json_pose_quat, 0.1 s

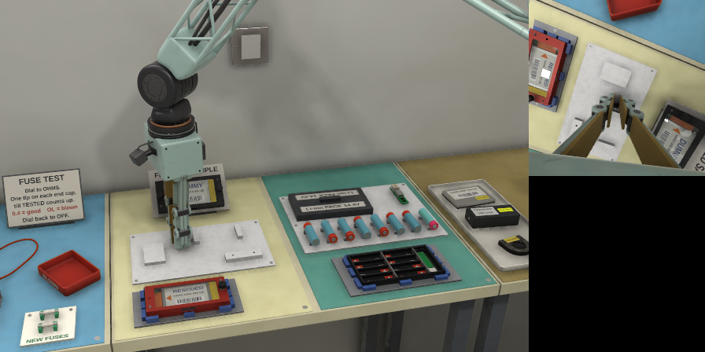R 139 -899 26, 1 0 -100, -54 -84 0, 13. Base. Camera 994 -158 768, -75 -47 -48, -53 85 -1
{"arm": {"position": [0.139, -0.899, 0.026], "rotation": [0.002, -0.960, 0.282, -0.003], "gripper": 0.013}, "base": [0.000, 0.000, 0.000]}

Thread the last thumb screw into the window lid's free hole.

{"arm": {"position": [0.139, -0.899, 0.037], "gripper": 0.010}}
